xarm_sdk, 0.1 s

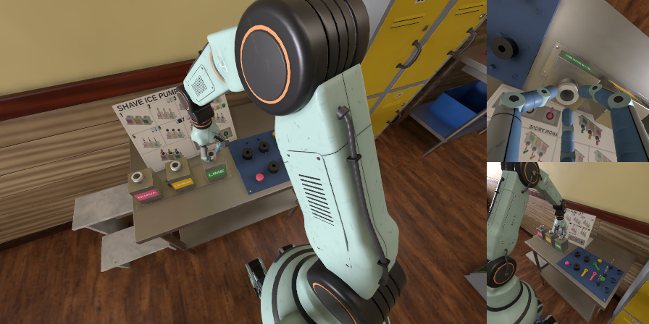R 469 150 143, 0 -1 -100, -1 100 -1, 35, tips 0 -26 146, 22 13 147, -23 13 147. Base. Head -21 57. Camera 38 185 703, 51 -20 -84, -36 -93 0
arm.set_servo_cartesian([468.5, 150.0, 142.7, -179.7, 0.1, -179.6])
arm.set_gripper_position(210)
arm.move_thumb(0.0, -25.6, 146.3)
arm.move_index(21.8, 12.8, 146.7)
arm.move_middle(-22.5, 12.7, 146.7)
base.move(0.0, 0.0, 0.0)
head.move(-21.2, 56.8)

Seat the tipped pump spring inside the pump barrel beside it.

arm.set_servo_cartesian([468.6, 150.0, 148.5, -179.7, 0.1, -179.6])
arm.set_gripper_position(211)
arm.move_thumb(0.0, -25.5, 145.9)
arm.move_index(21.6, 12.7, 146.8)
arm.move_middle(-22.3, 12.8, 146.8)
base.move(0.0, -0.1, 0.0)
